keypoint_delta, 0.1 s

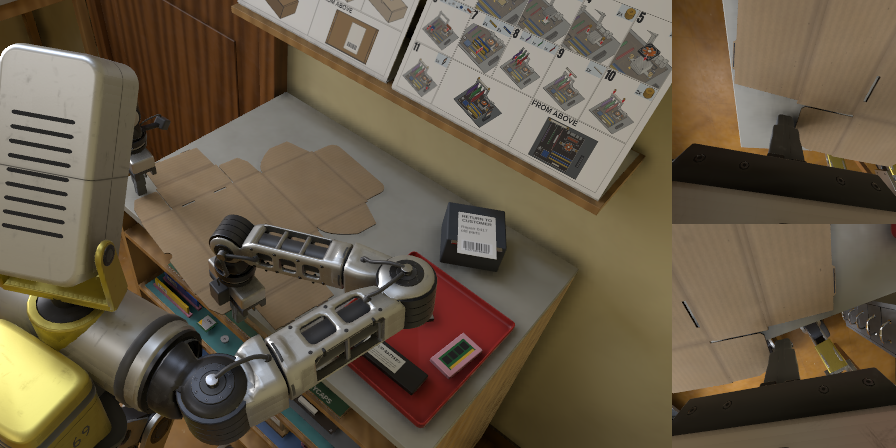R -112 922 637, 0 100 0, 63 0 -78, 0. L -362 917 952, 0 100 0, 62 0 -79, 0. Base. Camera 929, 5 72 69, 100 -7 0

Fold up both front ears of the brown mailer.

R498497505499501499501501500 L504503496499499498501499499 B500500500
